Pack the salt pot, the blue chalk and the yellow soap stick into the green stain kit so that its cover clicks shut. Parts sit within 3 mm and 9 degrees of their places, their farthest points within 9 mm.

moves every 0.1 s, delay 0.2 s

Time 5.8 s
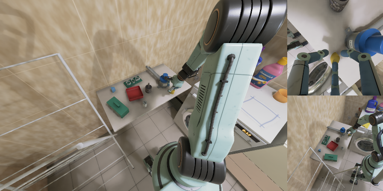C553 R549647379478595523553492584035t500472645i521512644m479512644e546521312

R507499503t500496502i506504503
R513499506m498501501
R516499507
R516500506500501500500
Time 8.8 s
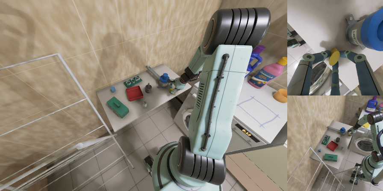C553 R557656382478595524554492584024t500479647i516510646m484510646e551527319

hold
R500494500i497496498m503496498
R499486500
R497474501500502500500
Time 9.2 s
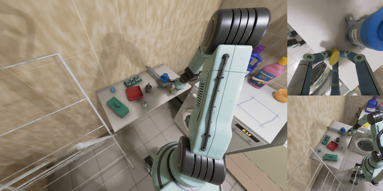C553 R557656382478595523554492584024t500479647i516510647m484510646e551527318

R493463503500504500500
R482458507499505501500
R471460510499506501500
R461467514499506500500
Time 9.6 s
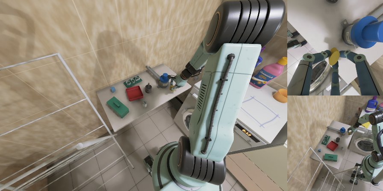C553 R554643383479595524557492582024t500479647i516510646m484510646e547520310

R455474516499506500500
R451481518499506501500
R450488519499506501500
R449493519499507501500
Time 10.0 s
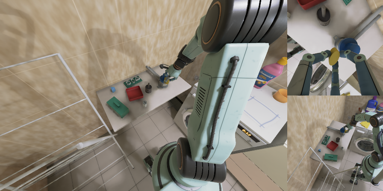C553 R537630389481595525564493576024t500479647i516510646m484510646e539517306

R448497520499507501500i498496498m502495498
R448502520499506501500
R448506519500506501500
R449509519500507501500
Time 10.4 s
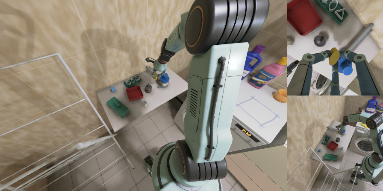C553 R517627397482595524571495571024t500479647i516510646m484510646e533520309

R450513520500507501500
R452518520500506501500
R455523519500506501500
R463527517500506501500i499496499m502496499
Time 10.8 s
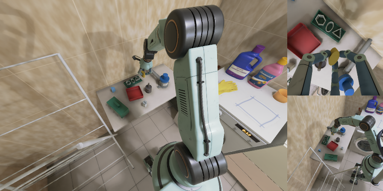C553 R492632406484596525578496562024t500479647i516510646m483509646e521530320

R472528514500505501500
R483523509500504501500
R493516504
R498508501
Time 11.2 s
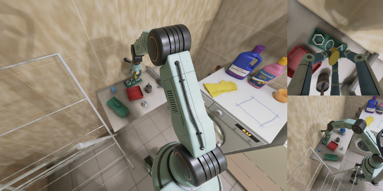C553 R477643413486596525583498556024t500479647i516509646m483509646e513541327

R500503501
hold
hold
hold
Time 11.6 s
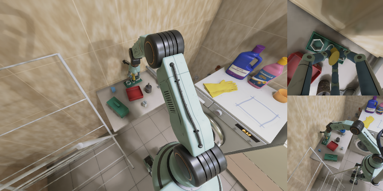C553 R476647414486596526583498555024t500479647i516509646m483509646e512543328

R498501498499500500500
R495503498498500500500
R495504498497500499500
R496504498
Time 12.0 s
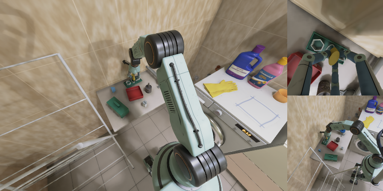C553 R475647414486596524583499555024t500479647i516509646m483509646e512543329

R498503499499499500500
hold
hold
hold
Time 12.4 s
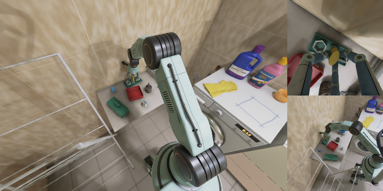C553 R474648413486597522583499556024t500479647i516509646m483509646e511545329

R500501500
R500503500
R500505500
R500506500
R500506500
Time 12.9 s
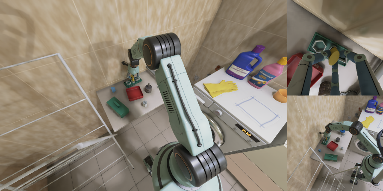C553 R474650413486597522583499556024t500479647i516509646m483509646e511545330

R500506500
R500505500
R500505500
R500505500
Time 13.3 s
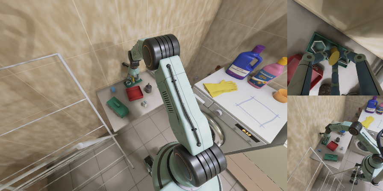C553 R474652413486597522583499556024t500479647i516509646m483509646e511547331

hold
R500501500
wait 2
Rt500503499i499499500m501498499
Rt500499500i499500500m500500501
Rt500498500i502501500m498501500
Rt500496500i504502500m496502500
Rt500495500i506503500m494503500
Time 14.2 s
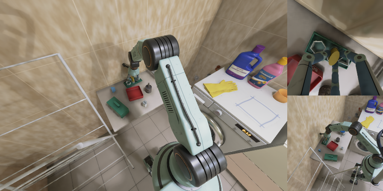C553 R474654413486597522583499556026t500477647i516510646m483510647e511547331

Rt500496499
Rt500498499
hold
R500497500t500501500i501500500
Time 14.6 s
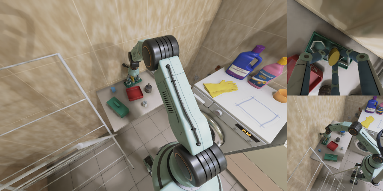C553 R474654413486597522583499556037t500473647i522513646m478513647e511547331

R500491500
R500481498
R499469494499501500500
R490469485499502502500
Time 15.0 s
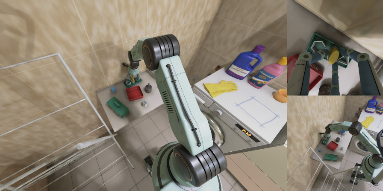C553 R474649413486597522583499556037t500473647i523513646m477513647e511545329

R475479473498502506500
R462490466497503508500
R457497467496503509500
R455502470496503509500
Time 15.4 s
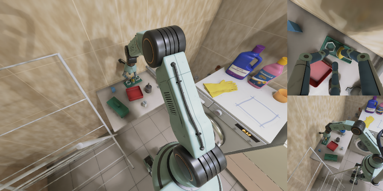C553 R466640405481596521584505553037t500474647i523513646m477513647e511538324

R454505472496503509500
R456507474496503509500
R458509478496503508500
R467509486497503507500
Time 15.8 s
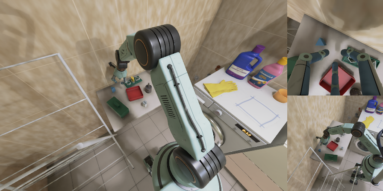C553 R446641391470594516585519548037t500474647i523513646m477513647e505536319

R479509494498502505500
R490507499
R497504501
hold
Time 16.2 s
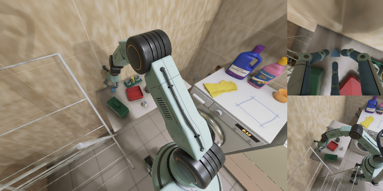C553 R434645386462592514585528544037t500474647i523513646m477513647e500540319

R500500500
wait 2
R500505499500499500500
R501510498500498500500
R501517499500497500500
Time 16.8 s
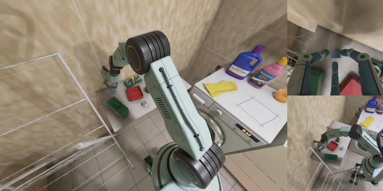C553 R433646386462591514585528545037t500474647i523513646m477513647e499540319

R500521500500496500500t500504500i497498500m504498500
R500518500t500503499i496498499m505497498
R500512500t500504500i497498500m503498500
R500506499t500503499i497499499m504498498
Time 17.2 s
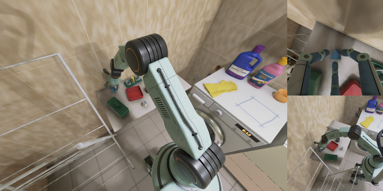C553 R433653386462592512583528548034t500475647i522512646m478512647e498544322

Rt500501501i499500501m500500501
Rt500502499i497498499m503498499
Rt500503501i498499501m502499501
Rt500504500i497498500m503498500
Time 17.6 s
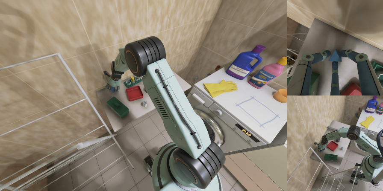C553 R433656386461591512583528549027t500478646i519511646m482511646e498545322

Rt500504501i497499501m503498501
Rt500505500i496498500m504498500
Rt500505500i496498500m504498500
Rt500502498i497498498m503498498
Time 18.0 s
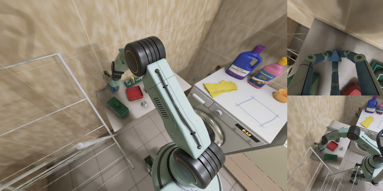C553 R433655386461591512583528549020t500482647i516509647m485509647e498545322

Rt500504498i494496497m505497497
hold
Rt500504498
Ri495497498
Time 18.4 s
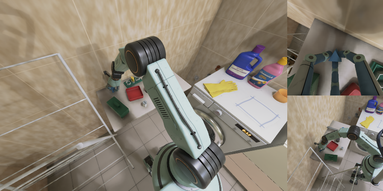C553 R433656386461591512583528549018t500483647i515509646m485508646e498545322

hold
R500499501
R500493500
R502485501499501500500
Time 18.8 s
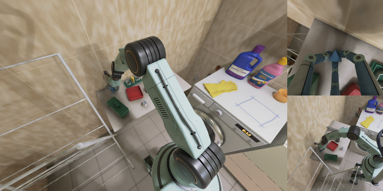C553 R433655386461591512583528549018t500483646i515509646m486508646e498545322

R512474503499503500500
R523466507499505500500
R532463512499506499500
R536464518499507498500
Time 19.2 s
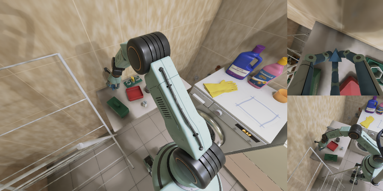C553 R439645387462592513585529545018t500483646i515509647m486508646e502539319

R538468522499507499500
R539470524499507499500
R541474525499507498500
R542478527499508498500
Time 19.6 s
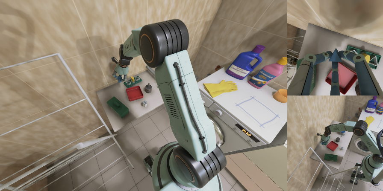C553 R455631396465592515589528535018t500483646i515509647m486508646e511532318

R543487530499508499500
R542497532499507499500
R537515530500507499500
R530530527500508499500
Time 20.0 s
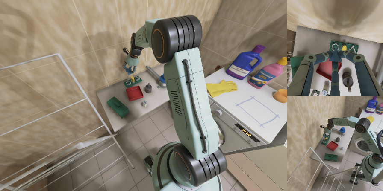C553 R474625409468593518593527525018t500483646i515509647m486508646e519533322

R517540520500508499500
R507542514500506499500
R502533508500505499500
R500521503
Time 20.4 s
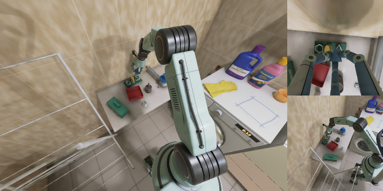C553 R483638417471594520595526515018t500483646i515509647m486508646e520539328

R499510500
R500504499
R500501500
R500500500500501500500
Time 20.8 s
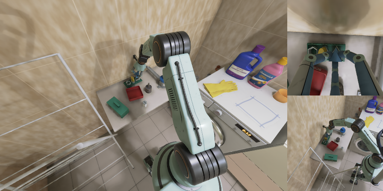C553 R483646419472594521596526512018t500483646i515509647m486508646e519545332

Rt500503499i495496497
hold
hold
R499502500500500498500
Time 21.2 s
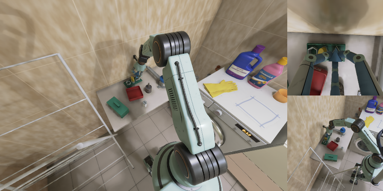C553 R483646419472594521596526511018t500483646i515509646m486508646e519545332

R499505500499501496500t500502499i496498498m503499499
R499506499499501496500
R499505500
R500505500500500499500t500503499i497497498
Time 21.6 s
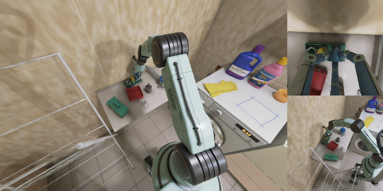C553 R483648419477595520597522510018t500483646i515509646m486508646e518546333

R500505500
R500505500
R500506500
R500506500
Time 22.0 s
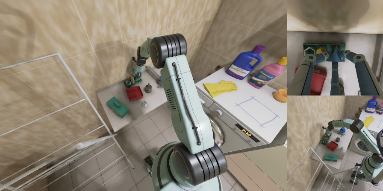C553 R483650419477595520597521510018t500483646i515508646m486508646e517547334

R500506500
R500504500
R500502500
hold
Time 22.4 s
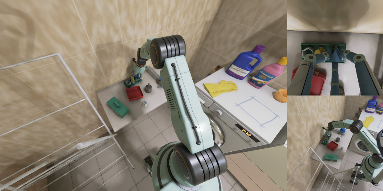C553 R483653419477595520597521510018t500483646i515508646m486508646e517548334

hold
Rt500501499i498499499m501499499
Rt500501500i499500500m501500500
Rt500498500i502501500m498501500
Rt500496500i504502500m496502500
Rt500495500i504502500m496503500
Rm496502500
hold
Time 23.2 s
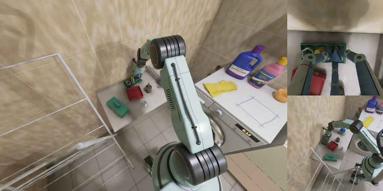C553 R483653419477595520597521510023t500480647i518510646m484509646e517548334

Rt500499500m498501500
R500498500i500501500
R500493500
R500484500
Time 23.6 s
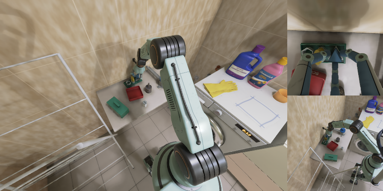C553 R483653419477595520597521510030t500477647i520511646m480511646e517548334

R501472499500499500500
R504467490501496499500
R509468474501490499500
R513476462501484499500t500492500i507504500m493504500
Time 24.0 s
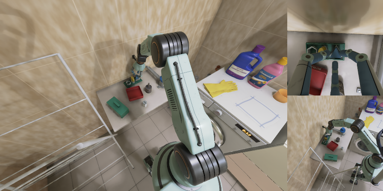C553 R483642417477595521597520512030t500477647i520512646m480511646e519542330

R514484456501481498500
R513491453501481498500
R512495453502481498500t500498500
R512498452502481499500
